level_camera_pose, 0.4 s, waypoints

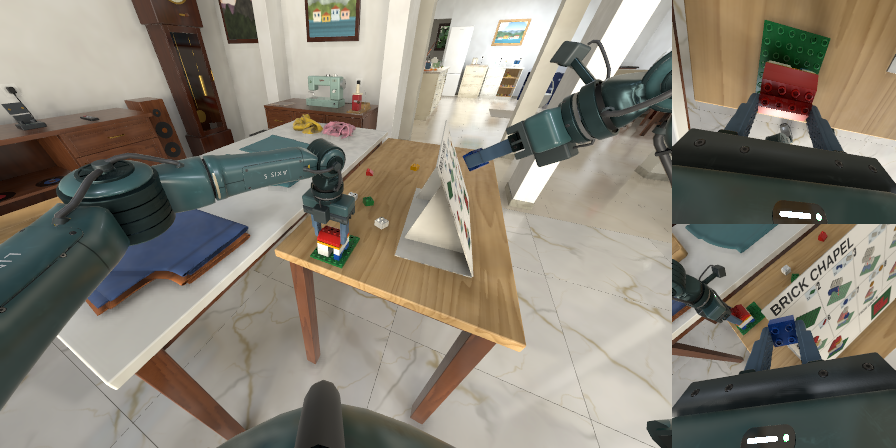R 259 148 390, -41 65 64, 84 0 54, 30. L -13 367 439, 3 99 10, 90 1 -44, 62. Base. Head -3 37. Camera 1201, 0 61 80, 100 0 0
R565537348459565564584500554030 L497592360503599510590501456062 B500500500 E500500

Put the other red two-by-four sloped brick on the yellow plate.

R565537348459565564584500554019 L497597359504599510590501456050
